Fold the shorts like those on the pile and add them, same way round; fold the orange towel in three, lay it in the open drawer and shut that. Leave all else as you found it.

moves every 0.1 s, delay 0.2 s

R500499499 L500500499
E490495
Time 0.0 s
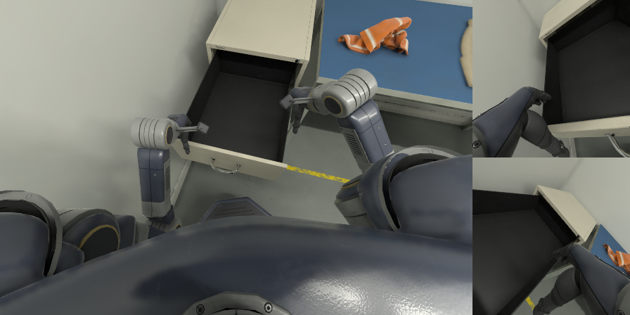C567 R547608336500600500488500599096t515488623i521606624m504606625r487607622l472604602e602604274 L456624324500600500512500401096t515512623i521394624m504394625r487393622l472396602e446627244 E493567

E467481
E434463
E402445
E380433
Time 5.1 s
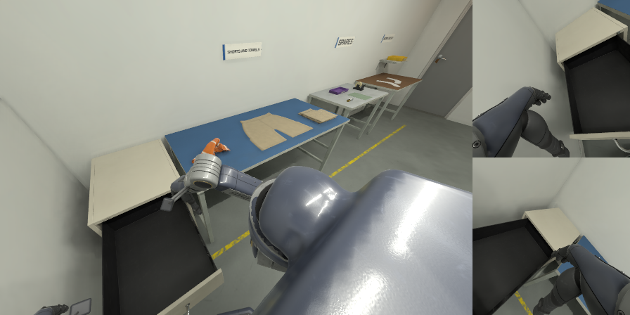C540 R458617329500600500418500558096t515488623i521606624m504606625r487607622l472604602e540613328 L405633254500600500582500442096t515512623i521394624m504394625r487393622l472396602e458636193 E446540

B499495498
B497488494
B496480490
B494472487
B492464484
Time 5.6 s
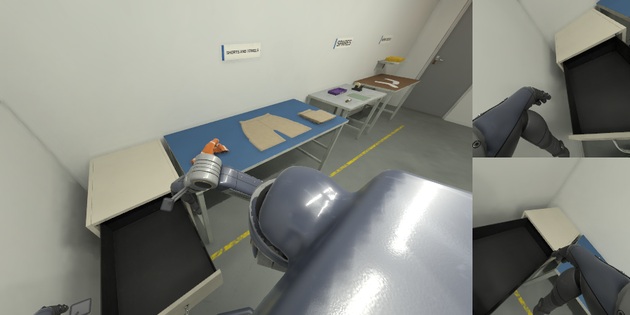C540 R458617329500600500418500558096t515488623i521606624m504606625r487607622l472604602e542613329 L406633254501600500582500442096t515512623i521394624m504394625r487393622l472396602e459636194 E446540

B491457480
B490452477
B488447475
B487443473
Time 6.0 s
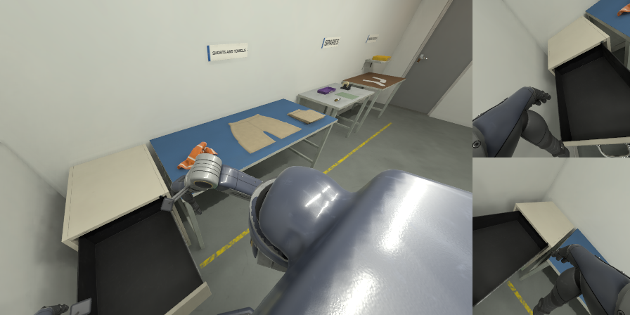C540 R458617329500600500418500558096t515488623i521606624m504606625r487607622l472604602e541613329 L406633254500600500582500442096t515512623i521394624m504394625r487393622l472396602e458636193 E446540

B486440472
L502499500 B485438471
B485436470
B486435469
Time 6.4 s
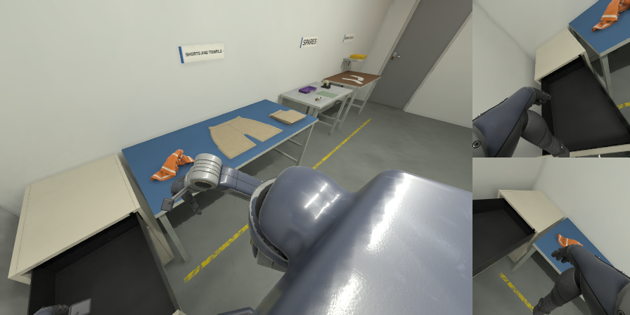C540 R458617329500600500418500558096t515488623i521606624m504606625r487607622l472604602e541613328 L406633254500600500582500442096t515512623i521394624m504394625r487393622l472396602e458636193 E446540

B486436469
B486439471
B486442473
B487445474
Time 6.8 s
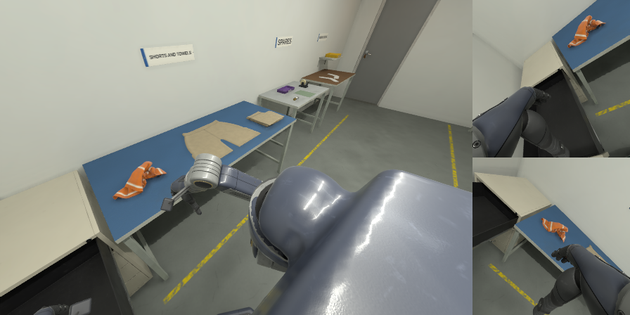C540 R458617329500600500418500558096t515488623i521606624m504606625r487607622l472604602e540613328 L406633254500600500582500442096t515512623i521394624m504394625r487393622l472396602e458636193 E446540

B489449476
B490455479
B491462482
B493469485
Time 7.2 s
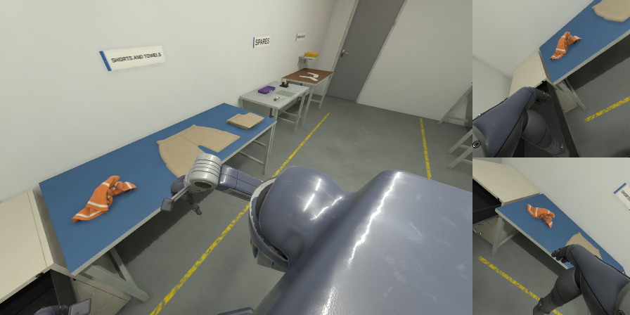C540 R458617329500600500418500558096t515488623i521606624m504606625r487607622l472604602e540613328 L405633253500600500582500442096t515512623i521394624m504394625r487393622l472396602e457636193 E446540

B495476488
B497483492
B499492496
B500497499
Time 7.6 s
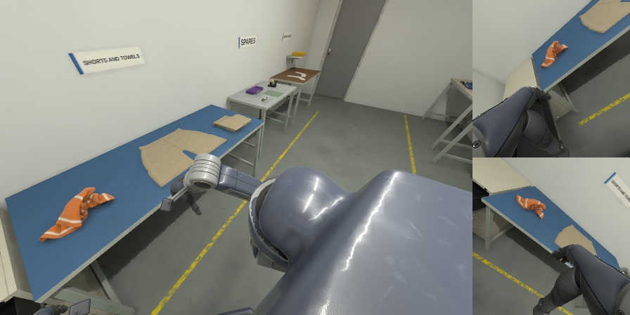C540 R457617329500600500418500558096t515488623i521606624m504606625r487607622l472604602e539613328 L405633253500600499582500442096t515512623i521394624m504394625r487393622l472396602e457636192 E446540

B502495500
B505489501
B509484500
B511478500
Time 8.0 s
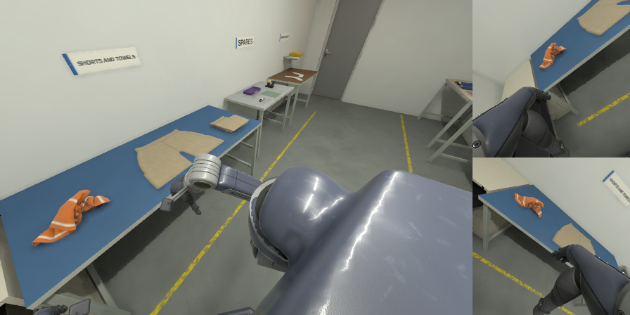C540 R458617329500600500418500558096t515488623i521606624m504606625r487607622l472604602e540613329 L405633254500600500582500442096t515512623i521394624m504394625r487393622l472396602e458636194 E446540

B513473500
B515468500
B518464500
B520459500
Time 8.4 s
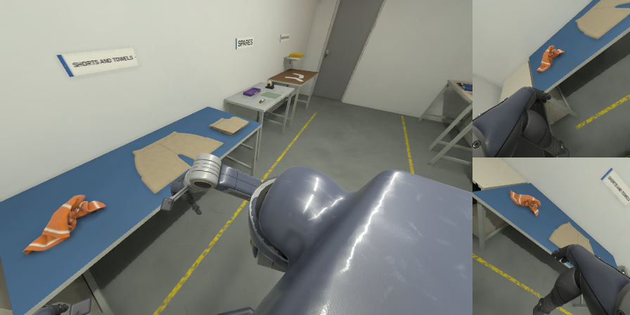C540 R458617329500600500418500558096t515488623i521606624m504606625r487607622l472604602e540613329 L405633254500600500582500442096t515512623i521394624m504394625r487393622l472396602e458636193 E446540

B522455500
B524451501
B525448501
B527445500
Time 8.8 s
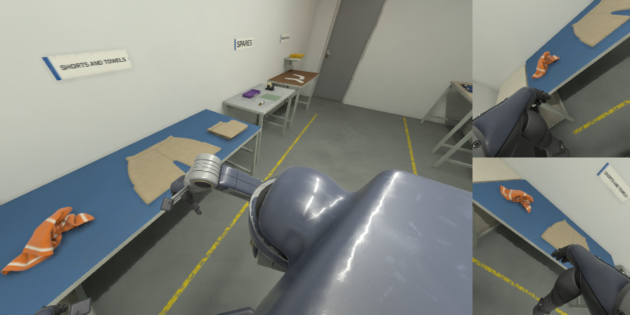C540 R458617330500600500418500558096t515488623i521606624m504606625r487607622l472604602e540613329 L405633254500600500582500442096t515512623i521394624m504394625r487393622l472396602e458636194 E446540

B528442500
B529439500
B530437500
B532436500
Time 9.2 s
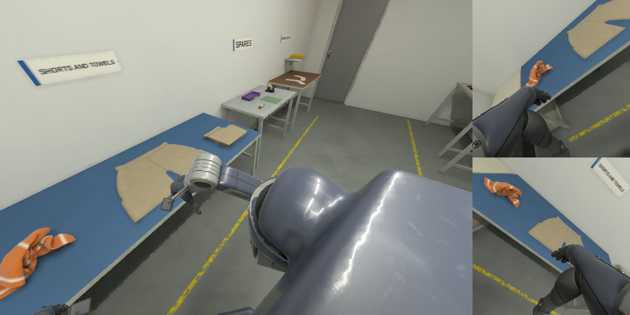C540 R458617329500600500418500558096t515488623i521606624m504606625r487607622l472604602e540613329 L405633254500600500582500442096t515512623i521394624m504394625r487393622l472396602e458636194 E446540

B532435500
B532435500
B532434501
B532434501
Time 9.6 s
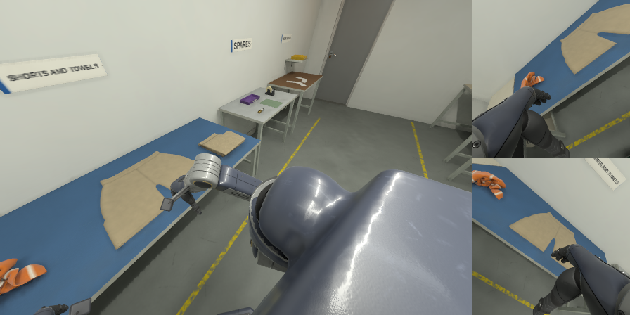C540 R458617329500600500418500558096t515488623i521606624m504606625r487607622l472604602e540613328 L405633254500600500582500442096t515512623i521394624m504394625r487393622l472396602e458636193 E446540

B532435500
B531437500
B530438500
B529440500
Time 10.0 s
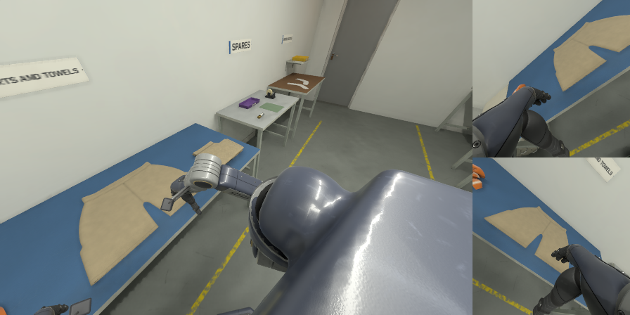C540 R458617329500600500418500558096t515488623i521606624m504606625r487607622l472604602e540613328 L405633254500600500582500442096t515512623i521394624m504394625r487393622l472396602e458636193 E446540

B528442500
B527445500
B525449500
B523452501
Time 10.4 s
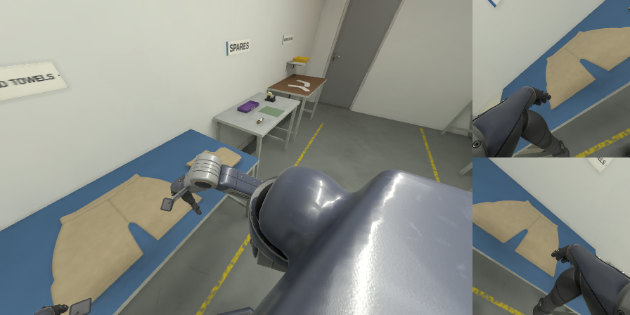C540 R458617329500600500418500558096t515488623i521606624m504606625r487607622l472604602e540613328 L406633254500600500582500442096t515512623i521394624m504394625r487393622l472396602e458636193 E446540

B521456501
B520460500
B517465500
B515470500
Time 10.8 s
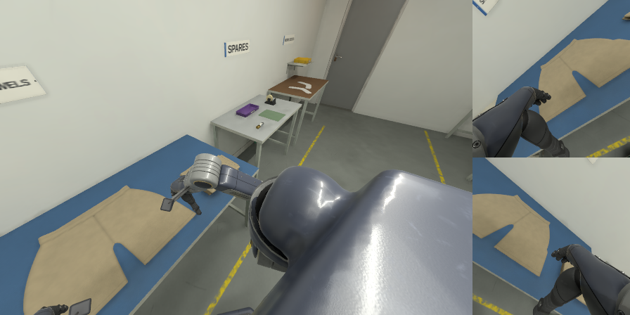C540 R458617329500600500418500558096t515488623i521606624m504606625r487607622l472604602e540613328 L405633253500600500582500442096t515512623i521394624m504394625r487393622l472396602e458636192 E446540

B512475500
B510479500
B507484500
B505490500
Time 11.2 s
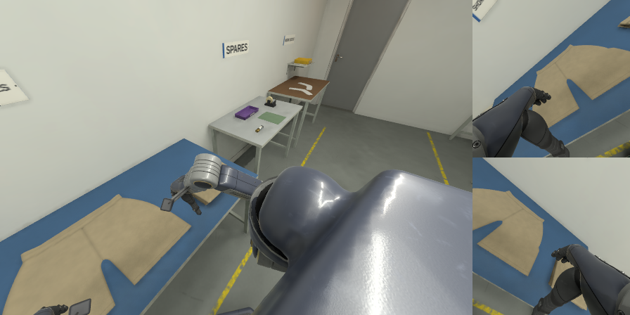C540 R458617329500600500418500558096t515488623i521606624m504606625r487607622l472604602e540613329 L405633253500600499582500442096t515512623i521394624m504394625r487393622l472396602e458636193 E446540

hold
hold
hold
hold
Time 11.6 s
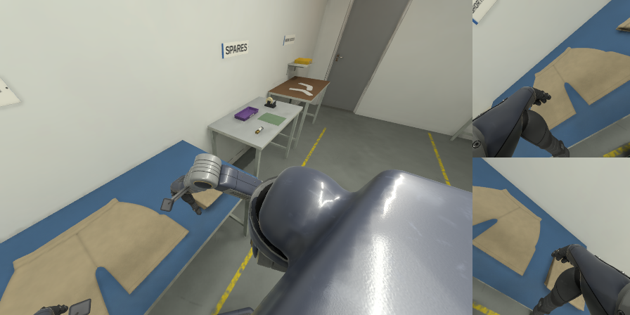C540 R458617329500600500418500558096t515488623i521606624m504606625r487607622l472604602e540613327 L405633253500600499582500442096t515512623i521394624m504394625r487393622l472396602e457636192 E446540

hold
hold
hold
hold
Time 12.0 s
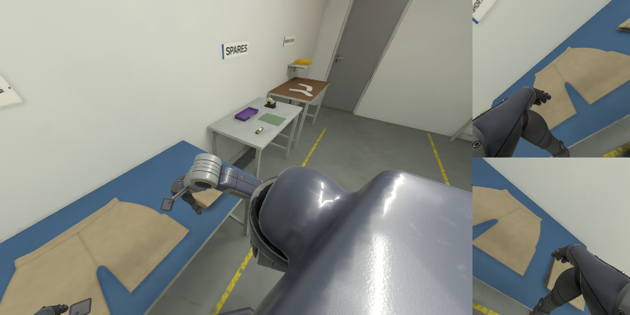C540 R458617329500600500418500558096t515488623i521606624m504606625r487607622l472604602e540613329 L406633254500600500582500442096t515512623i521394624m504394625r487393622l472396602e458636193 E446540

hold
E506502
E526508
E558518
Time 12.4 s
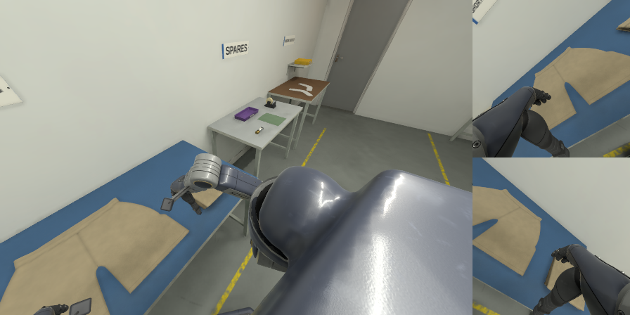C540 R458617329500600500418500558096t515488623i521606624m504606625r487607622l472604602e540613328 L405633254500600500582500442096t515512623i521394624m504394625r487393622l472396602e458636193 E446540

E591529
E615536
E624539
E617536
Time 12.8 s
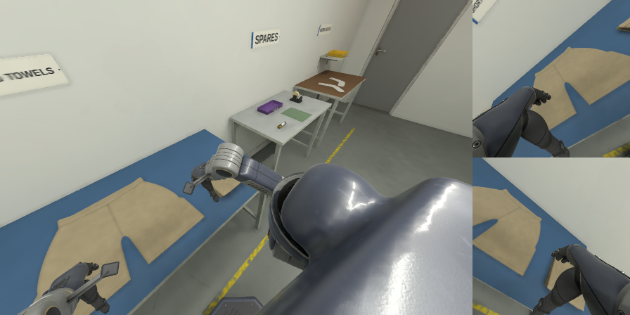C544 R479616336500600500432500573096t515488623i521606624m504606625r487607622l472604602e559611319 L413632273500600500568500427096t515512623i521394624m504394625r487393622l472396602e452635203 E457544

E592529
E557518
hold
hold
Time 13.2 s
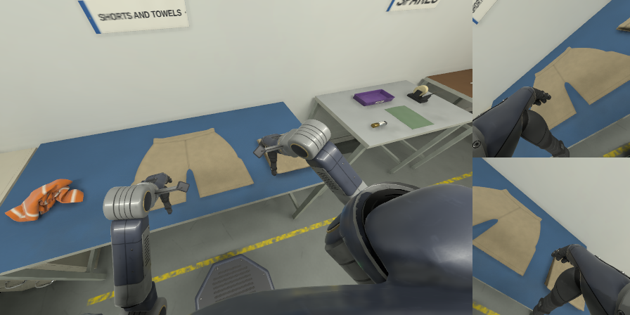C553 R534613336500600500475500597096t515488623i521606624m504606625r487607622l472604602e596608282 L445628313500600500525500403096t515512623i521394624m504394625r487393622l472396602e446631233 E486553

hold
hold
hold
hold
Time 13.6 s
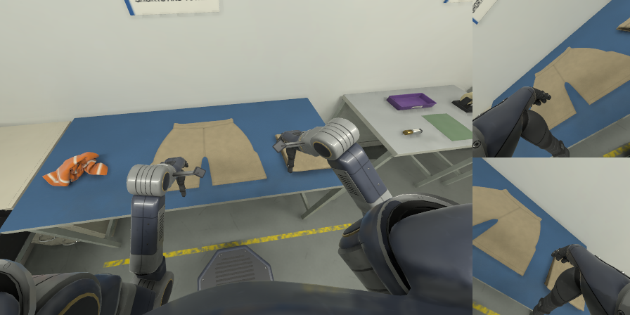C554 R544612333500600500485500599096t515488623i521606624m504606625r487607622l472604602e601608273 L453628318500600500515500401096t515512623i521394624m504394625r487393622l472396602e446631238 E491554

R510502500500501500500
R520504501500502500500
R527505501500502500500
R531506501500502500500
R535507502500503500500e503504471
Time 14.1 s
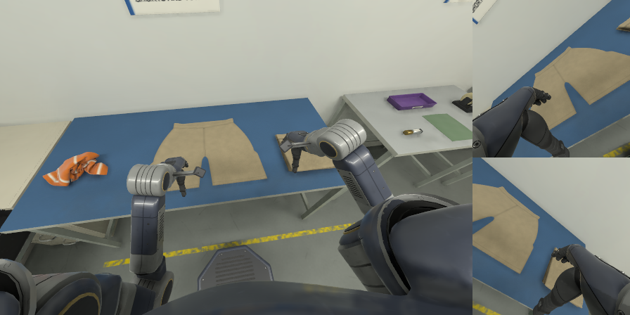C555 R550613334500600500486500599096t515488623i521606624m504606625r487607622l472604602e601609269 L453628318500600500515500401096t515512623i521394624m504394625r487393622l472396602e446631238 E491554

R537508502500503500500e502503472
R540509502500504500500e500503473
R542509502501504500500e499502476
R544509503501504499500
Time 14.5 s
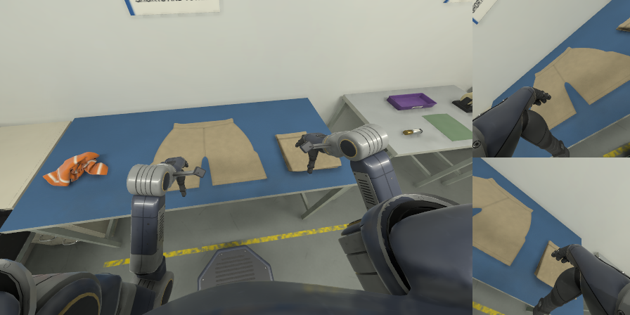C554 R565617335499600500491500600096t515488623i521606624m504606625r487607622l472604602e602611257 L453628318500600500515500401096t515512623i521394624m504394625r487393622l472396602e446631238 E491554

R545509503500504499500
R546509503500504500500e495504489
R547509503500504500500e486511497
R546509503500504499500e481515506
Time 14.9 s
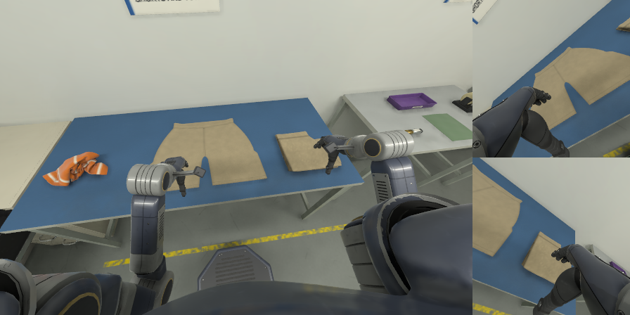C554 R585621337500600500497500600096t515488623i521606624m504606625r487607622l472604602e602611248 L453628318500600500515500401096t515512623i521394624m504394625r487393622l472396602e446631239 E491554

R545509503500504499500e483514511
R544509502501504499500e487511514
R542509502500504499500e494505511
R540509502500503500500
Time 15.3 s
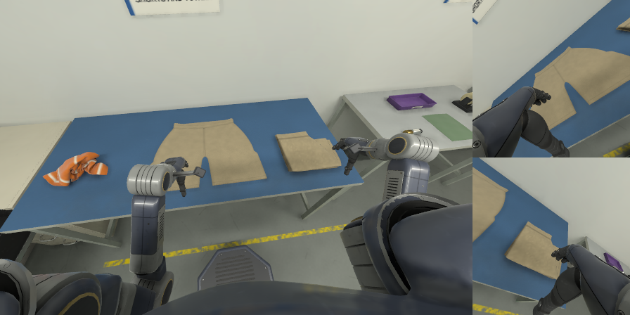C554 R603625339500600500502500600096t515488623i521606624m504606625r487607622l472604602e595616249 L453628318500600500515500401096t515512623i521394624m504394625r487393622l472396602e446631238 E491554

R539507502501503500500
R535506502501503499500
R532506502500503499500
R527505501500503499500
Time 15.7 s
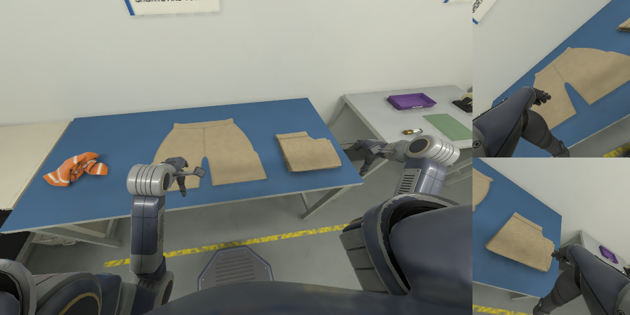C554 R623630340499600500507500600096t515488623i521606624m504606625r487607622l472604602e596616253 L453628318500600500515500401096t515512623i521394624m504394625r487393622l472396602e446631238 E491554

R522504501
R513501500
R504499499501501500500
hold
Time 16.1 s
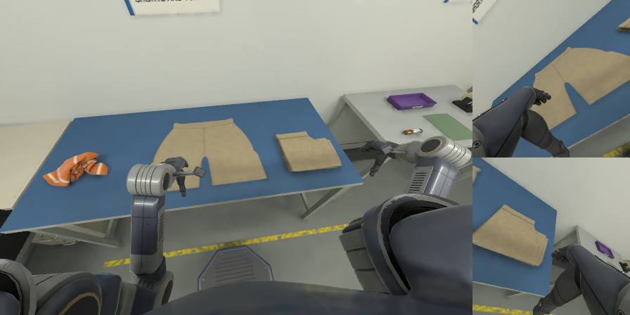C554 R635632341500600500510500599096t515488623i521606624m504606625r487607622l472604602e599613254 L453628318500600500515500401096t515512623i521394624m504394625r487393622l472396602e446631238 E491554

hold
hold
hold
R498499498
hold
